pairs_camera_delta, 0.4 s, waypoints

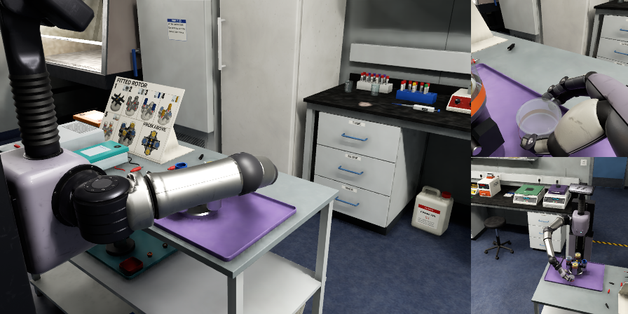R -14 86 1320, -72 48 51, 37 -35 86, 45, tips 13 11 104, 20 69 105, 5 68 105, -8 34 50. Base. Camera 627, 0 -93 -38

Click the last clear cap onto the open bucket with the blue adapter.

position x=-1 y=-96 z=-40 rotation rx=+0.1 ry=+0.3 rz=+0.2 grip=-14 thumb thumb_x=+0 thumb_y=+13 thumb_z=-2 index index_x=+0 index_y=-6 index_z=+0 middle middle_x=+0 middle_y=-8 middle_z=-2 ring ring_x=+0 ring_y=+1 ring_z=-2 | base forward=+0 left=+0 turn_left=+0.0
